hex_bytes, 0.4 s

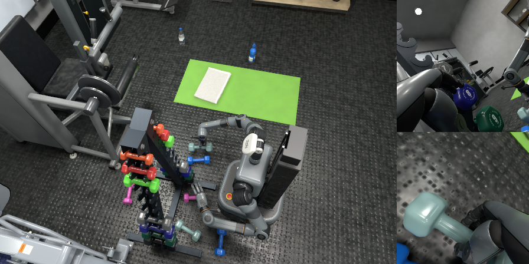R -57 2148 1112, -9 83 -55, 16 56 82, 19, tips 17 37 122, 26 73 126, 6 71 126, -14 42 56. L -64 1877 636, -29 63 72, 22 78 -59, 96, tips 17 13 122, 29 -106 123, 6 -107 125, -18 -107 121. Base. Camera 2234, -3 86 51, 100 4 0

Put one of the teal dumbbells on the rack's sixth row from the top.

8085914D0942898910F77800800800800800800800800800800800800800800800800800800000800800800800800800800800800800800800800800800
